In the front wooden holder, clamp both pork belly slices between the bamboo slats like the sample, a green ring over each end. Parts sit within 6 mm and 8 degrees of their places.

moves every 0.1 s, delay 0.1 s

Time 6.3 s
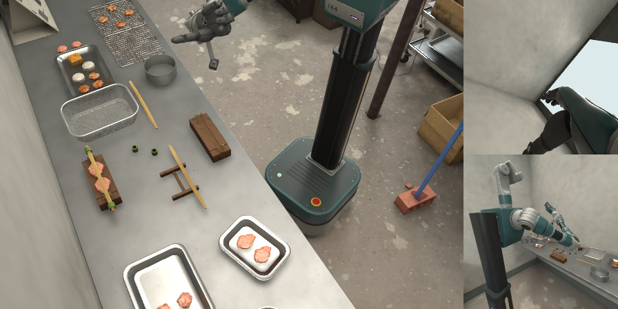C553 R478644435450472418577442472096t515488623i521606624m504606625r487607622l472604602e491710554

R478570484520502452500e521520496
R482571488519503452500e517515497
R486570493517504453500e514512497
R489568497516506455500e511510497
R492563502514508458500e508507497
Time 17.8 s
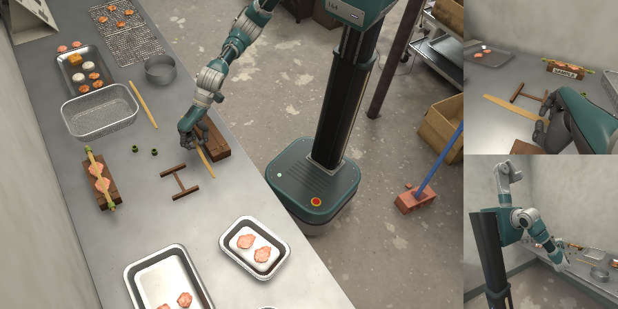C553 R471764462520589459411499455002t518533607i519556608m506544565r490541559l479541553e514730568

R519495543500501500500e508494547
R516500535
R511505524
R506506513
hold
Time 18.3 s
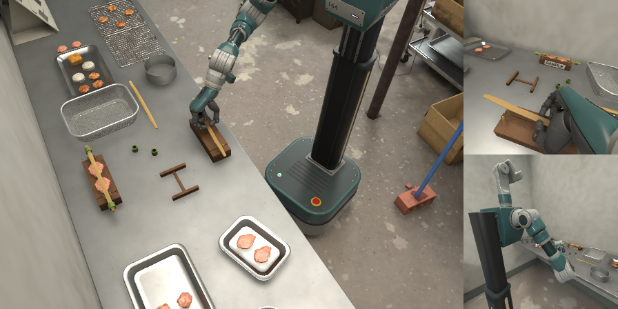C553 R479764480519589459410499456002t518533607i519556608m506544565r490541559l479541553e519728589

hold
hold
hold
R502500500500498500500
R502501500499497500500
R501502499499496500500
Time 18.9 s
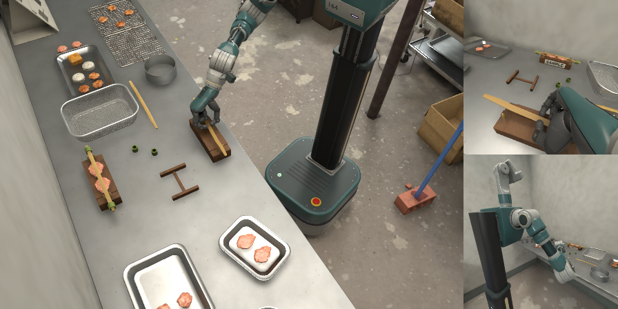C553 R479764480520589459411500455002t518533607i519556608m506544565r490541559l479541553e519727590

R501502499499495499500
R501505499
R501509500
R503511500
R502511500
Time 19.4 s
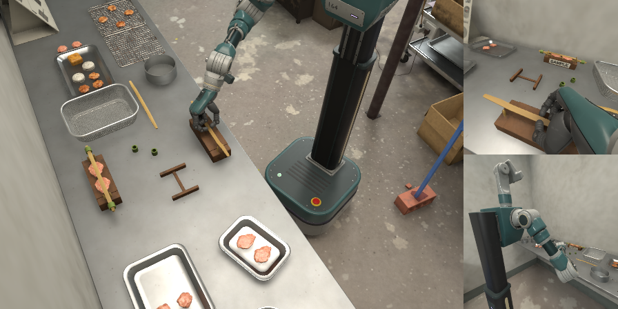C553 R479767480523588459413500450002t518533607i519556608m506544565r490541559l479541553e518726591

R501511500
R502509500
hold
hold
R501500500500500501500
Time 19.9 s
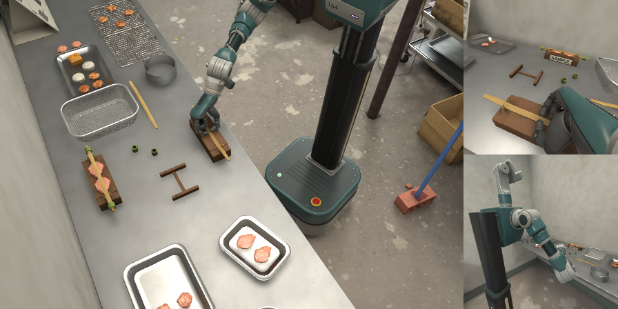C553 R479772480523588459413500450002t518534607i518556608m506544565r490541559l479541553e519727590

hold
hold
hold
hold
Rt500502498i501498499
Rt500501500i500499500
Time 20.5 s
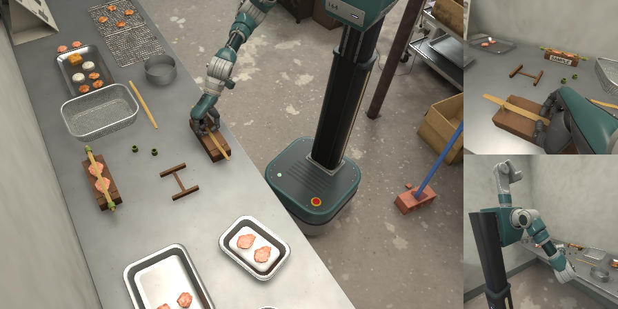C553 R479772480523588459413499450002t518533607i518556608m506544565r490541559l479541553e519727590

Rt500499500i500501500
Rt500498500i500502500
Rt500496501i500503500
Rt500496500i499504500
Rt500494502i499508500m500499503r500500502l500500502
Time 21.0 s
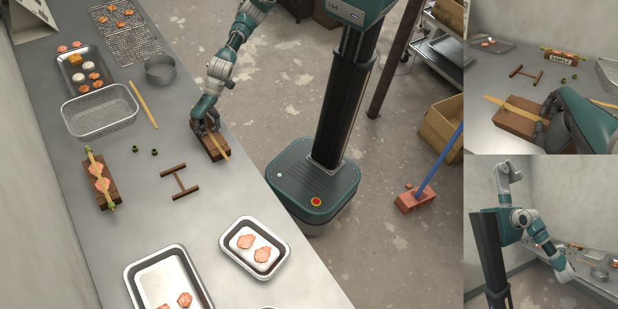C553 R479772480523588459413499450005t518531607i519558608m506544565r490541559l479541553e519727590

Rt499495500m500499506l500500503
Rt499496500i499505499m500499507l500500503
Rt499497499i500501499m500500505r500500502l501498503
Rt499498499m500500503l501498503
Ri500499500r500500502l500499503
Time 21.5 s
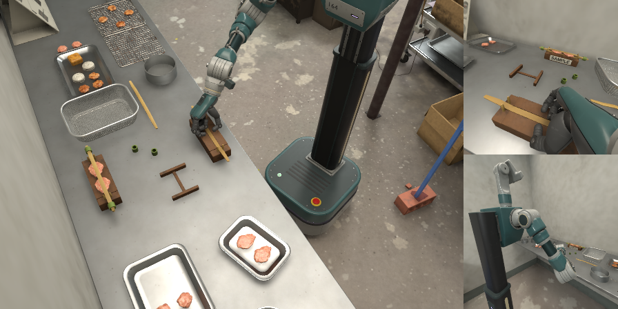C553 R479772480523588459413499450014t517526606i518565607m506543572r490541562l479540557e519727590

Rt499500499m500500501r499500502l500500502
Rt500501500
Rt500502500r500500502
R501496500t500501501r500499502
R501490500i500499500
R501483500t500502499i500497499m500500499r500499500l500500499
R501477500t501503499i501496499m500500497r500500497l500500497
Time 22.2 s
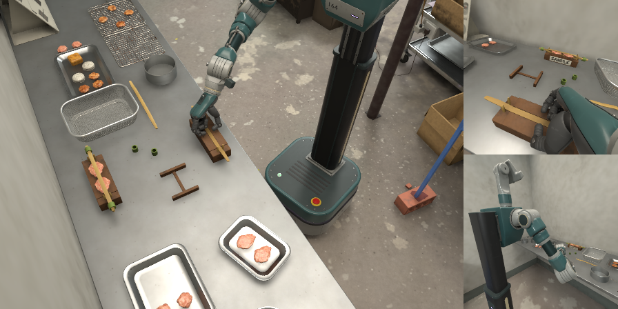C553 R479770480523588459413499450012t517527606i518564608m506543574r490540565l479539559e518727591

R502476500t500501500i500501500m500500501r500500501l500500501
R501478500t501501501
R501485500t500501501r500500502l500500502
R501493500
hold
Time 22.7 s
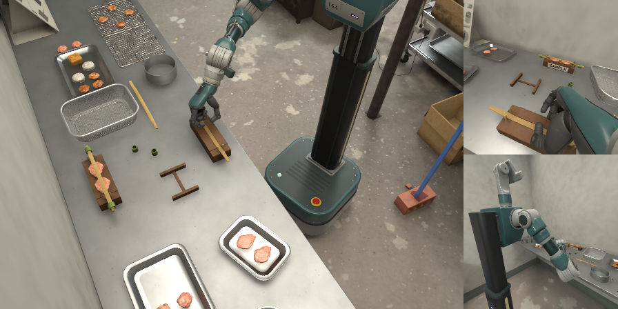C553 R479760480523588459413499450010t518529606i518565607m506543574r490540566l478539560e516725591

Rl501500500
hold
B501500503
B505501513
B511503527
R501500498 B518505542
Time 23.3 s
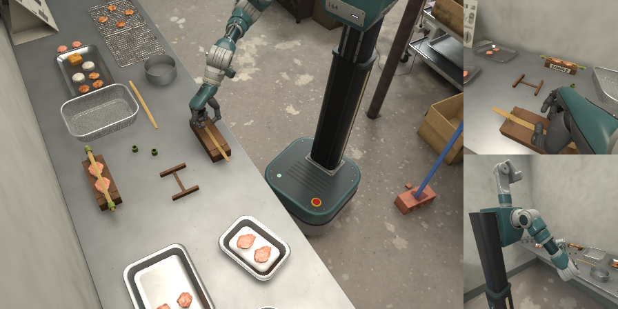C553 R480759477524588460415499448010t517530607i518565607m506543574r490540566l479539560e515725590

B523507554
B527508563
B529509570
B530510574
B530510575
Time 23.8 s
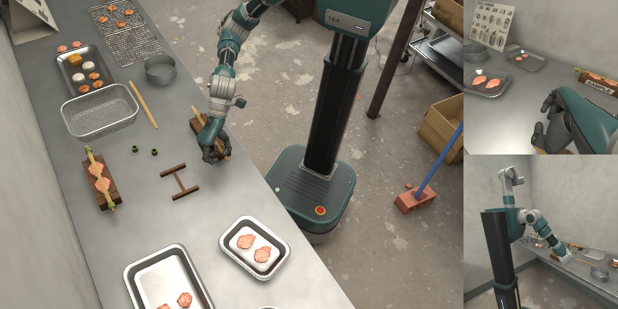C553 R492760439532588466428499430010t517530607i518565607m506543574r490540566l479539560e502725560

B530510573
B528509568
B525508560
B520506550
B515504537
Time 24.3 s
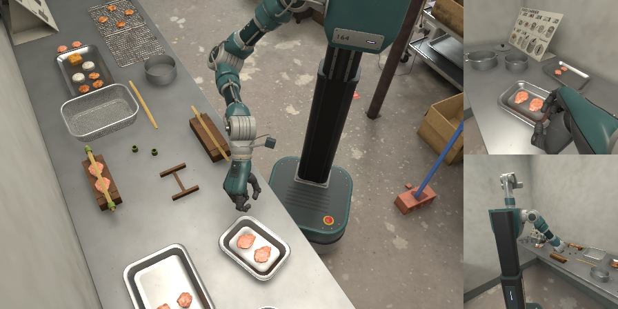C553 R516760401539588475448499415010t517530607i518565607m506543574r490540566l479539560e495725520

B510502524
hold
hold
hold
hold
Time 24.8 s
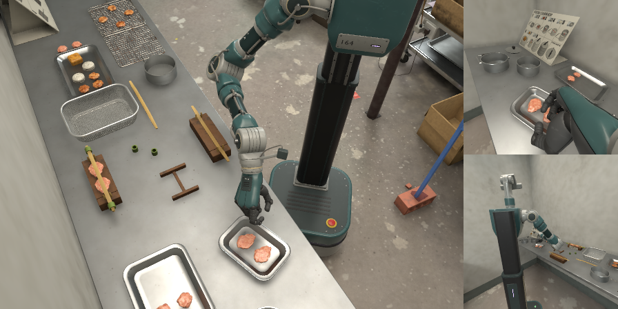C553 R523760394541588477453499412010t517530607i518565607m506543574r490540566l479539560e495725508

hold
hold
hold
hold
hold
R499501498501497502500t499494500i499506500
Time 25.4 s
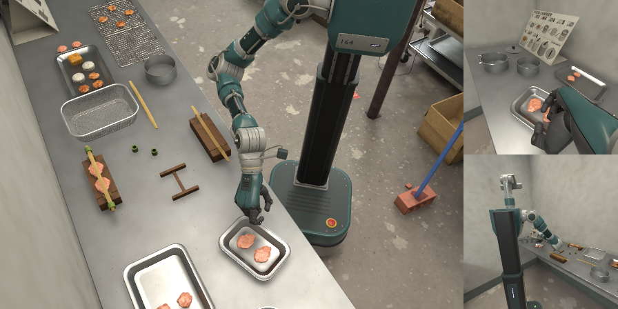C553 R523760394541588477453499412010t517530607i518565607m506543574r490540566l479539560e495725508

R496502495502493505500t499489501i499511500
R493503491503489507500t498489500i499511500
R490505490504486509500t499492500i499507500
R489505489503485510500
R489505490503485511500
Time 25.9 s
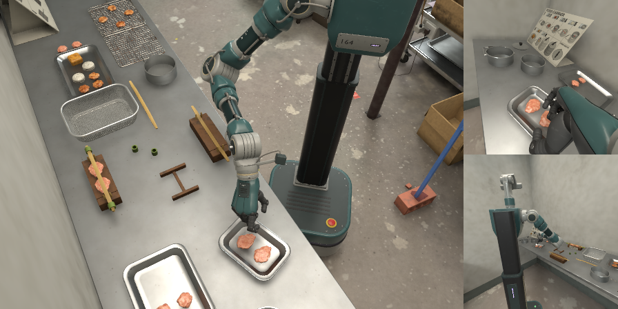C553 R519762391535593487467500406026t516518607i517576608m506543574r490540566l479539560e490721501

R490506490502485511500
R490507490501485511500
R491508490501484511500
R492509491501484511500
R493511493500485511500
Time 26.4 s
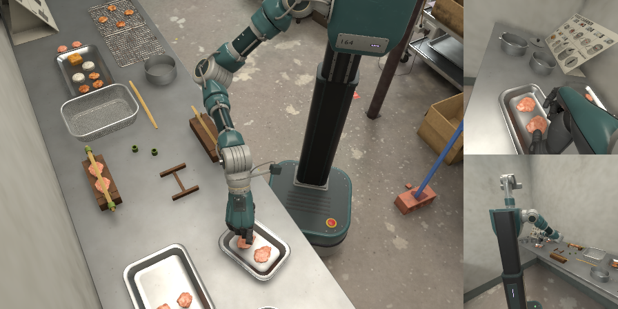C553 R512766385515599499498500400028t516517607i516577607m506543574r490540566l479539560e485715490

R495512495499486510500
R498510497498488509500
R500508499499491506500
R501505500499496503500
hold
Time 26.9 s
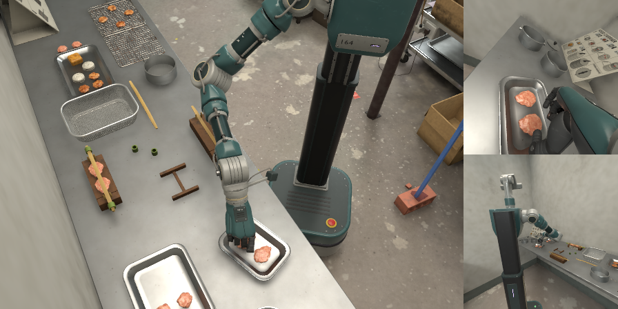C553 R509772383501600500518500402028t516517607i516577607m506543574r490540566l479539560e485714486

hold
hold
R502506501
R502514501500501501500
R502518501
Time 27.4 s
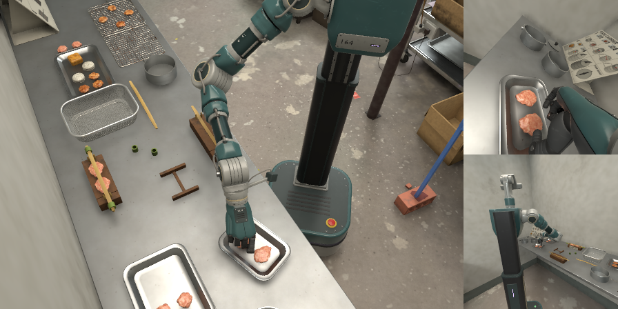C553 R509774383500600500519500402028t516517607i516577607m506543574r490540566l479539560e486715486

R502516501
R501512500
R502508499
R501503500500500500500
R501500500
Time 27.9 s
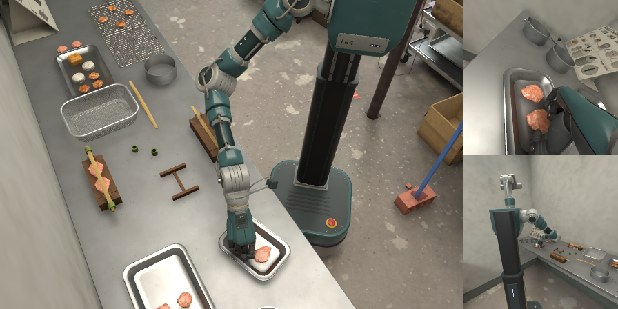C553 R509781382499600500518500402028t516517607i516577607m506543574r490540566l479539560e488717486

hold
Rt500504500i500497500
Rt501506499i501495500
hold
Rt501503500i501495500
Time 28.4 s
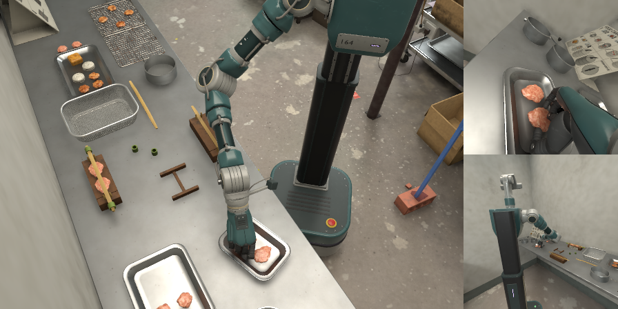C553 R509781382499600500518500402023t516520606i517574608m506543574r490540566l479539560e488717485

Rt500499500i500498499
Rt500501500i500497499m500500497r500500497l500500498
Ri500498499
Rt500503499m500500497r500500497l500500497
Rt500504499i500497499m500500497r500500497
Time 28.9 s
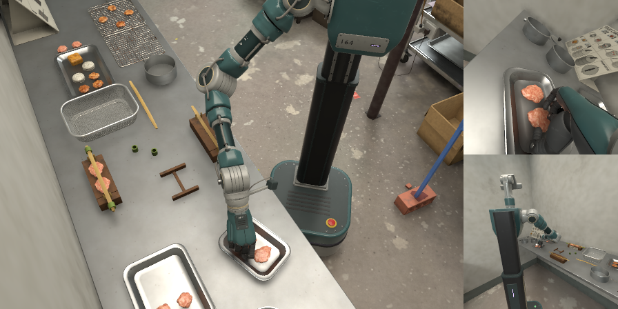C553 R509781382499600500518500402022t516520606i517572607m506543572r490540563l479539558e488717485

R501500501m500500497l501500498
Rm500500497r500501498l501501498
R501499501t500502500m500500497r500501498l500501498
R501495501m500501498
R501489501
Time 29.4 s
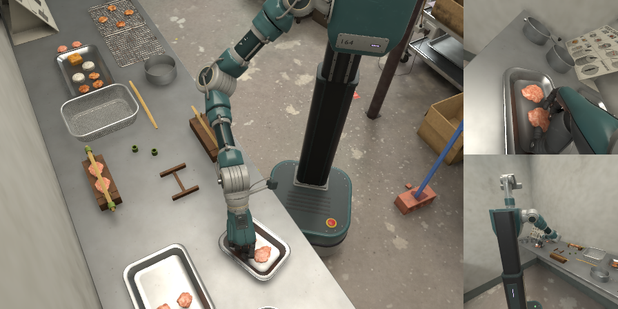C553 R509781382499600500518500402021t516521606i517572607m506543567r490541560l479540554e488717486

R500486503500502500500
R499486507500506500500
R498486516500510500500
R495486524500514500500
R492488531500517500500
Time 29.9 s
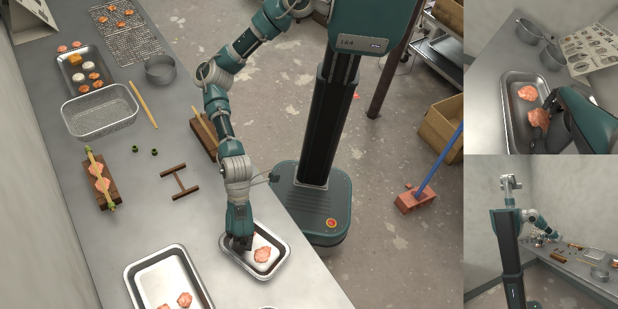C553 R508773388499600500504500400022t516521606i517572607m506544567r490541560l478540554e485716493

R491490534500518500500
R492491534500519500500
R492491534501519500500
R492492534501518500500
R491493534501518501500
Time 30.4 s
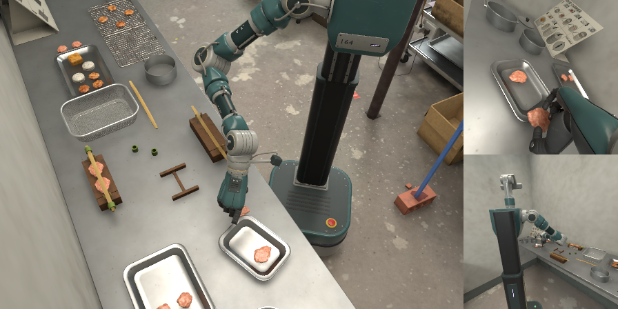C553 R503769406500600500470500404022t516521607i517572607m506544567r490541560l478540554e484715510

R491493535501519501500
R491493535500519500500
R491494535500518500500e499493526
R492495535501518500500e500493524
R492495535501519500500e502494524
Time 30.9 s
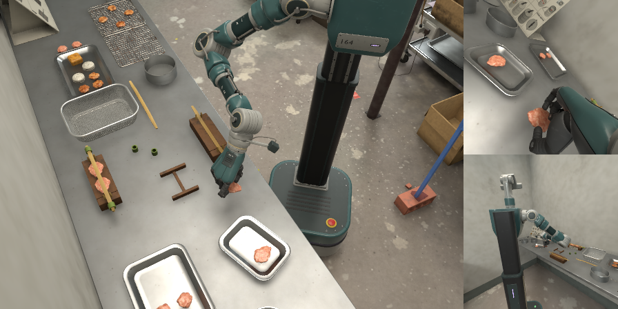C553 R498765423500600499443499418022t516521607i517572607m506544567r490541560l478540554e484713522

R492495535501519500500
R491495535501518501500
R491495535501518501500
R491496535501519500500
R491497535501519500500
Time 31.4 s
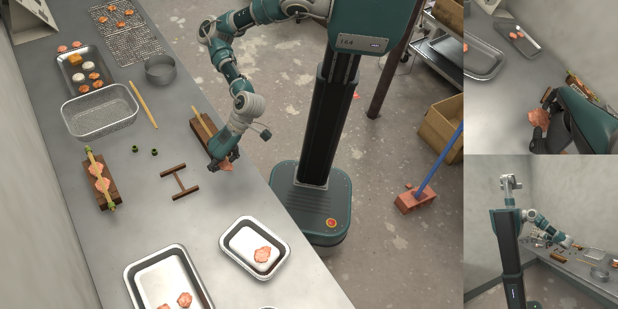C553 R493763441500600499418499442022t516521607i517572607m506544567r490541560l478540554e487711535

R490500533501519500500e510495522
R488503532501519500500e511496521
R488504532501518501500e513497521
R490503533500518501500e515497522
R492502534500518500500e516497522
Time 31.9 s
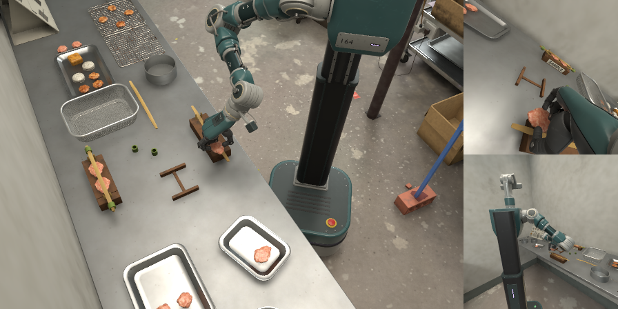C553 R487763459500600500404500473022t516521607i517572607m506544567r490541560l478540554e493709547

R493502534501517500500e516497521
R497502528501514501500e515498516
R501502518500511501500e512500510
R503502509
hold
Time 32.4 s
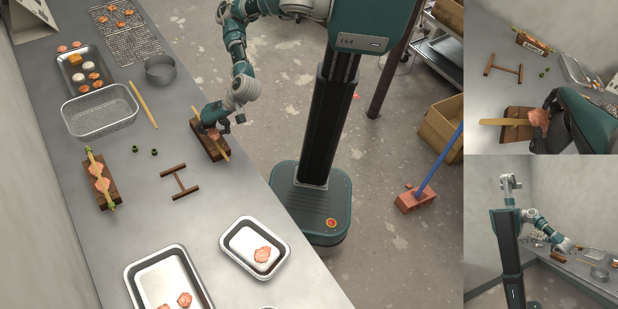C553 R484765473500600499400500499022t516521607i517572607m506544567r490541560l478540554e501708557

R501500499501500500500
hold
hold
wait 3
R500500499
hold
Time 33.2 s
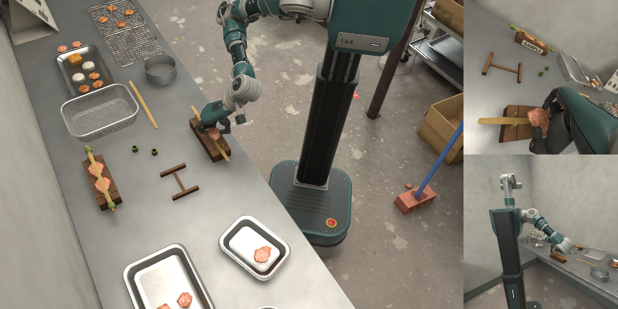C553 R484765473500600500400500499022t516521607i517572607m506544567r490541560l478540554e502708557

R501500499
hold
hold
R500505500500499500500
R500510500500498500500
R500512500500497500500
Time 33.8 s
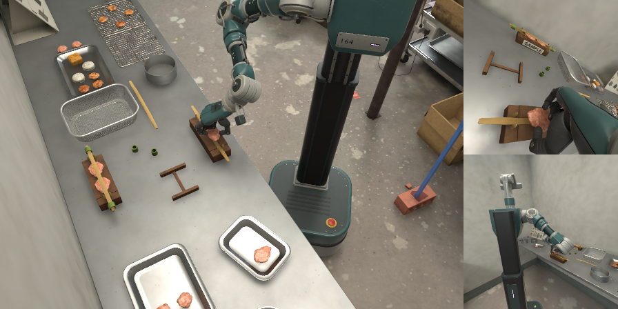C553 R484767473500600500400500498022t516521607i517572607m506544567r490541560l478540554e502708557

R500511500
R501510499
R501509499
R501505499
hold
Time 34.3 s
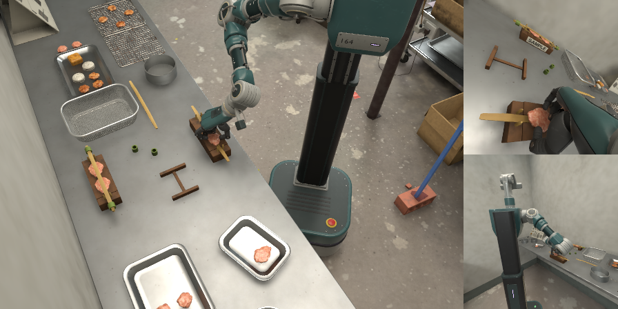C553 R484772473500600500400500496022t516521607i517572607m506544567r490541560l478540554e503709556

R501500500
R501500500500499500500
hold
hold
Ri500498500r500501499l500500499
Rt500501500i500499500r500501500l500500499
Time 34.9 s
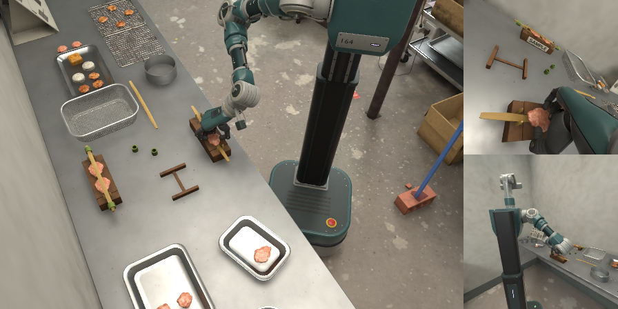C553 R484772473500600500400500495022t516521606i517572607m506544567r490541560l478540554e503709557

Rt500499500i500501500r500499500l500500501
Rt500498500r500499501l500500501
Rt500497500i500502500
Rt499496500i499504500m500500501r500500501
Rt499496500i499505500m500499504r500500502l500500502
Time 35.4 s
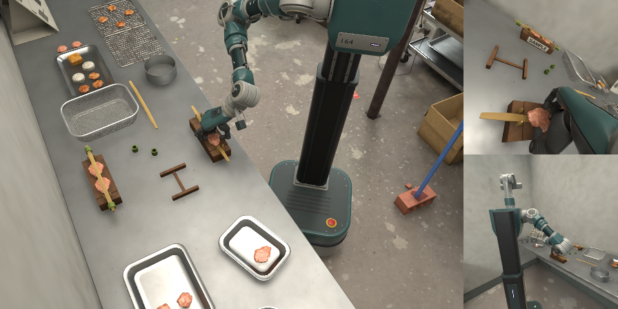C553 R484772473500600500400500495024t516520606i517573607m506544567r490540560l478540555e503709557

Rm500500505r500500504
Rm500500505r500500504
Rm500500504l500500502
Rr500500502
Rr500500502
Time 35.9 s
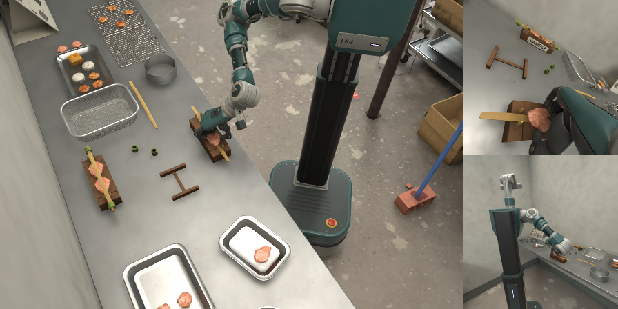C553 R484772473500600500400500495030t516516607i516578607m506544573r490540564l478540557e503709557

Rl501499502
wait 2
R499492498
R497483494e491496497
R492476484e485499488
R487473472500499500500e481504477
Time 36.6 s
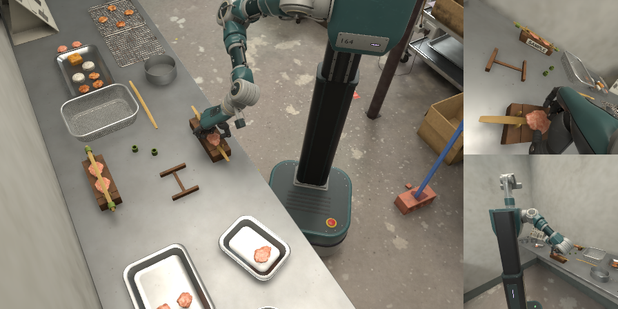C553 R483769472500600500400500495030t516516607i516578607m506543574r490540566l479539559e502708556

R490470463e479509467
R497468458500499500500t500499500i500501500e479513459
R507467456500498500500e482515452
R513469458e487515451
R514476469500499500500
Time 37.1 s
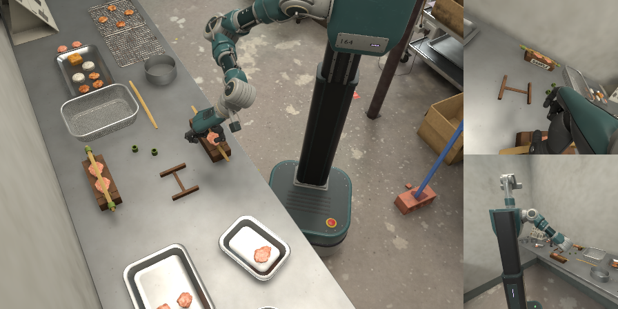C553 R480753453500600500400500493030t516516607i516578607m506543574r490540566l479539559e491714537

R512484480
R511488486
R512488485499499500500e490497479
R513488483499498500500e462465474
R513488485e450446469
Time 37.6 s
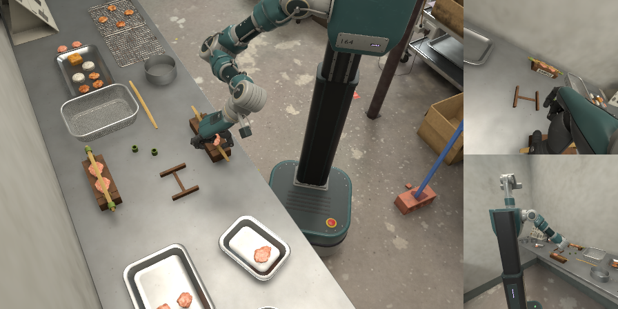C553 R487743440500600499400499492031t516516607i516579607m506543574r490540566l479539559e483713517

R514487487e459448467
R517487487e471456465
R518486486500499499500e478459464
R518487486e484463465
R518489483e491468463
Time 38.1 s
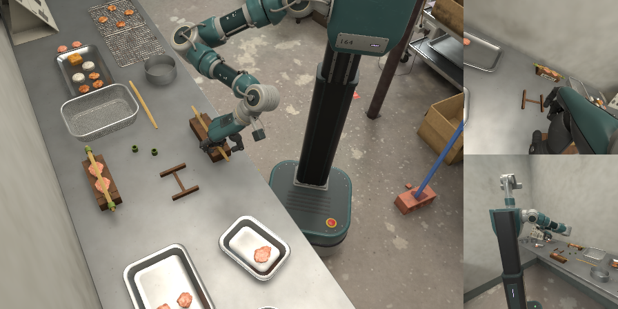C553 R494736433499600499400499491031t516516607i516579607m506543574r490540566l479539559e468690497

R519491480500499499500e496473463
R519491478e500478464
R519493471e506485461
R521498460500499500500e512490454
R522503451500498500500e517489450
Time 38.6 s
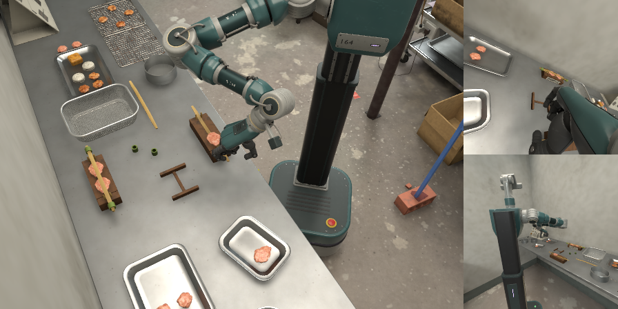C553 R502732422499600499400499490031t516516607i516579607m506543574r490540566l479539559e468682480

R521507449e519485452
R520510451500498500500e522490457
R519515453e525501463
R519522456499499500500e527509468
R517528459499499500500
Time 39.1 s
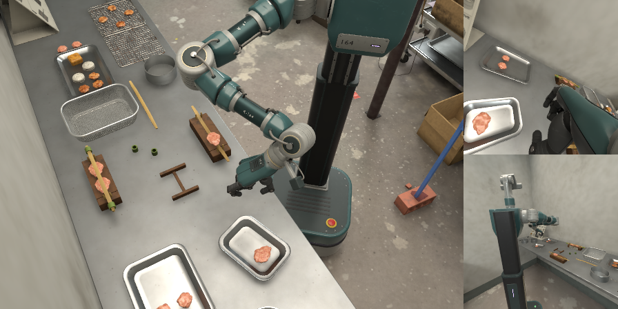C553 R512737395499600500401499487031t516516607i516579607m506543574r490540566l479539559e480677455

R515535465499498500500
R513542471
R511547479499498500500
R508549486
R504545493
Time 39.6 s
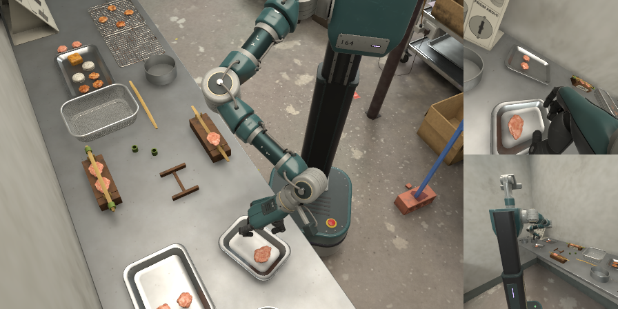C553 R519757376499600500401499485031t516516607i516579607m506543574r490540566l479539559e495687443

R502536498499499500500
R502522500
hold
R501501501
hold
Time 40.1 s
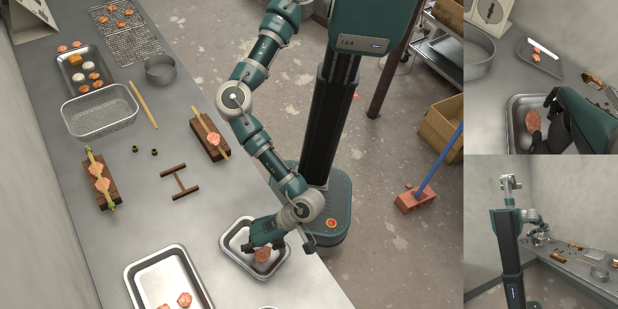C553 R520772374499600499401499484031t516516607i516579607m506543574r490540566l479539559e502695442

hold
hold
R501499502
hold
R501499502
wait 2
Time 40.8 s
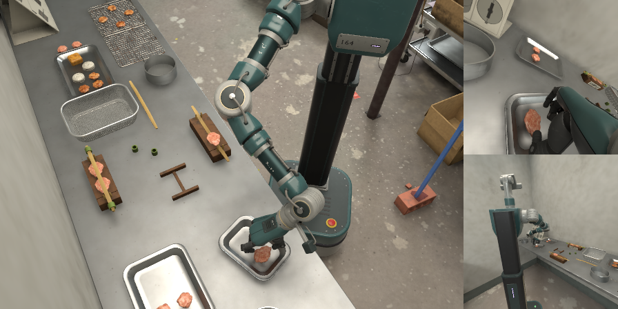C553 R520772374499600499401499484031t516516607i516579607m506543574r490540566l479539559e501695443

R501501501
R500507502501499500500
R500513503
R500516503
R501516502
R501513501
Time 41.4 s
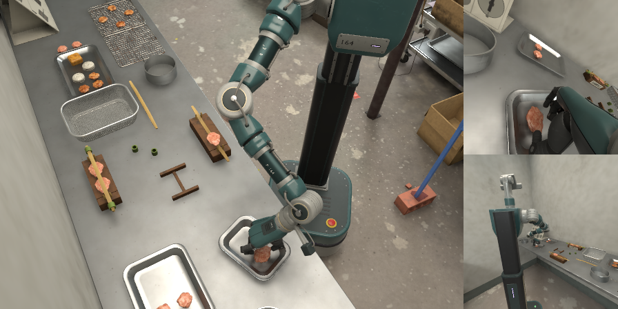C553 R520777375500600500402500483031t516516607i516579607m506543574r490540566l479539559e503697443

R501509501
R501504501
hold
hold
Rt500502499i500497500
